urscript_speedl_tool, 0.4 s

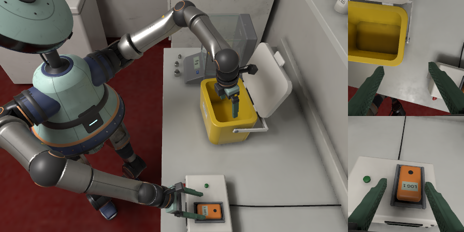R 90 902 276, 81 59 2, 3 -1 -100, 68. L 194 702 568, 20 98 8, 36 1 -93, 80. Camera 1030, 0 80 60, 100 0 0

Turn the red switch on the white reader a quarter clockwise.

speedl(in_tool([-0.067, -0.179, -0.078, -0.27, 0.51, -0.70]), a=5) # right
rq_move(38) # right
speedl(in_tool([0.000, 0.000, 0.000, 0.00, 0.00, 0.00]), a=5) # left
rq_move(0) # left
